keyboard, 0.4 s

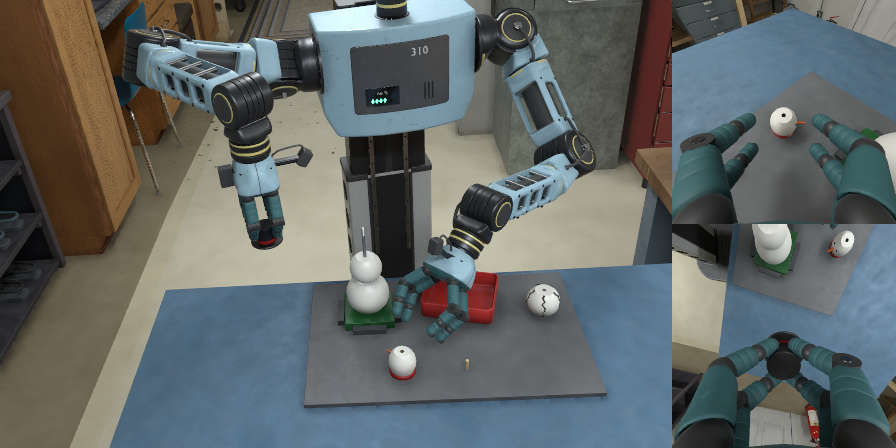R -167 605 918, 0 100 0, 28 0 -96, 9, tips 19 -13 130, 19 12 129, -19 7 129, -19 -7 129. L 73 775 866, -57 62 -55, -69 0 72, 57, tips 19 37 131, 19 -37 131, -19 -37 131, -19 37 131. Camera 863, -5 55 83, 100 8 0

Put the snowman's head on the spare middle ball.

R> x9 L> a1 f4 s2 x6 thumb 0 -4 0 index 0 5 0 middle 0 5 0 ring 0 -4 0
